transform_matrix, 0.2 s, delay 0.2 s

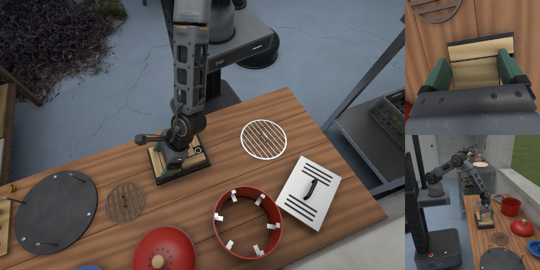R 443 -391 813, -6 -55 -83, -100 9 1, 82. Base. Camera 742 -362 1434, -46 17 -87, 44 90 -6
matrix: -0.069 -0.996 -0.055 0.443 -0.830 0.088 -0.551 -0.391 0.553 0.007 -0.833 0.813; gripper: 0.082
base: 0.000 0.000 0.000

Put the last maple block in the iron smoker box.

matrix: -0.069 -0.996 -0.054 0.443 -0.829 0.087 -0.552 -0.391 0.554 0.007 -0.832 0.813; gripper: 0.094
base: 0.000 0.000 -0.001
